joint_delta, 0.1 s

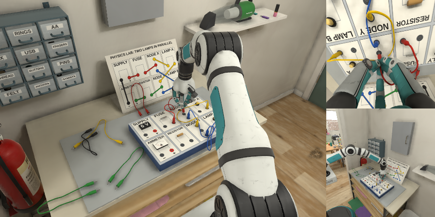R joints 26 58 65 0 57 -52, 677 -296 110, 0 0 -100, 90 45 0, 1, tips 0 -8 147, 12 -5 149, 5 6 146, -7 6 147, -12 -5 149. Torso joints 729. Base. Camera -35 255 811, 66 -41 -63, -52 -85 1

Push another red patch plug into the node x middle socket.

R500504496500500500499t500502499i493503497m495495496r503498498l507502497 B500500500
